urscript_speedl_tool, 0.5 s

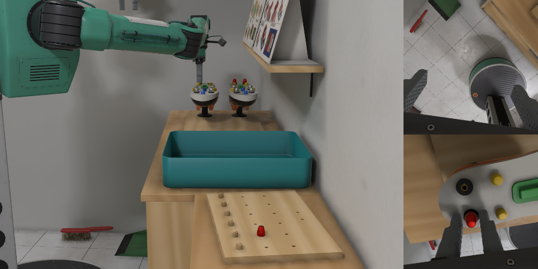R -9 267 1938, 1 100 0, -3 0 -100, 23. L -299 -6 2098, 0 100 0, 55 0 -84, 110. Base. Camera 431, 0 24 97, 100 0 0

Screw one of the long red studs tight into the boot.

speedl(in_tool([0.000, 0.000, -0.001, 0.01, 0.00, -1.96]), a=5) # right
rq_move(203) # right
speedl(in_tool([0.000, 0.000, 0.000, 0.00, 0.00, 0.00]), a=5) # left
rq_move(0) # left
set_base([0.000, 0.000, 0.000])
